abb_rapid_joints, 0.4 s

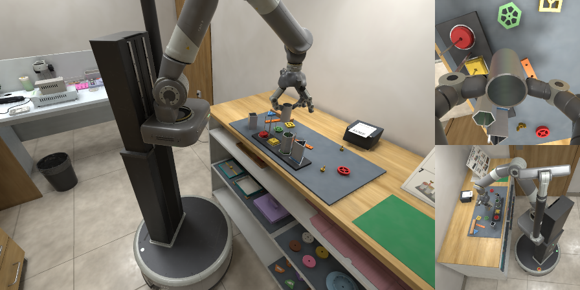R joints -16 21 15 110 -22 57 -3, 499 243 167, 1 1 -100, 93 38 2, 38, tips 0 -33 158, 30 97 175, 0 29 160, -30 100 174. Torso joints 774. Base. Camera 406 -703 605, -20 79 -58, 97 23 -2
MoveAbsJ [-16.0,21.0,15.1,110.2,-21.9,56.7,-2.7], vmax, fine, tool0;
g_MoveTo 38.3;
Set_thumb [0.0,-33.1,157.7];
Set_index [30.3,96.5,175.4];
Set_middle [0.0,28.5,160.0];
Set_ring [-30.3,99.9,173.9];
Set_torso [774.4];
Set_base [0.0,0.0,0.0];

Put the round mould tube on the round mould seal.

MoveAbsJ [-15.6,9.5,16.9,118.7,-19.4,61.3,-4.7], vmax, fine, tool0;
g_MoveTo 23.8;
Set_thumb [0.0,-25.5,155.3];
Set_index [30.3,94.7,176.1];
Set_middle [0.0,16.9,155.8];
Set_ring [-30.3,95.6,176.1];
